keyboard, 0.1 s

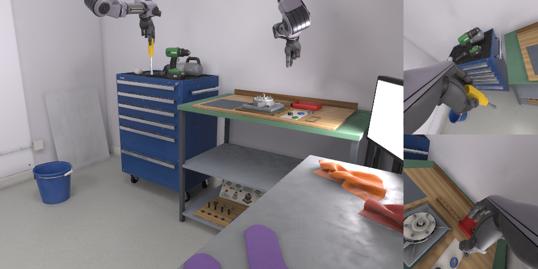R 474 124 1773, 0 100 0, 36 0 93, 57, tips 15 10 125, 24 83 125, 5 83 125, -11 40 66, -27 38 60. L -284 24 1857, 0 100 0, -2 0 -100, 21, tips 15 -28 124, 22 -63 125, 5 -64 125, -12 -43 56, -28 -40 51. Base. Camera 1243, 0 29 96, 100 -1 0

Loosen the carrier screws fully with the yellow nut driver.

L> x15 B 0 0 -0.2
